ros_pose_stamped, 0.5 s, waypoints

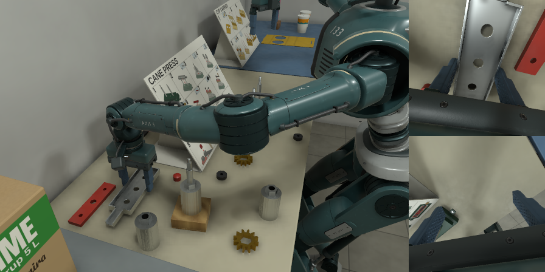R 371 -341 252, 0 0 -100, -50 -86 0, 110. L 540 387 25, -1 -1 -100, 100 2 -1, 60. Base. Camera 157 903 570, 30 -78 -55, -94 -34 -2
right_pose: {position: {x: 0.3712, y: -0.3411, z: 0.2523}, orientation: {x: -0.965, y: 0.261, z: -0.001, w: 0.002}}
right_gripper: {position: 0.1100}
left_pose: {position: {x: 0.5405, y: 0.3872, z: 0.0246}, orientation: {x: 0.699, y: 0.716, z: -0.007, w: 0.002}}
left_gripper: {position: 0.0597}
base: {forward: 0.0000, left: 0.0000, turn_left: 0.000}

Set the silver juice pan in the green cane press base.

right_pose: {position: {x: 0.3712, y: -0.3420, z: 0.2526}, orientation: {x: -0.965, y: 0.261, z: -0.001, w: 0.003}}
left_pose: {position: {x: 0.5408, y: 0.3877, z: 0.2085}, orientation: {x: 0.699, y: 0.716, z: -0.003, w: -0.001}}
left_gripper: {position: 0.0480}
base: {forward: -0.0002, left: 0.0001, turn_left: 0.000}
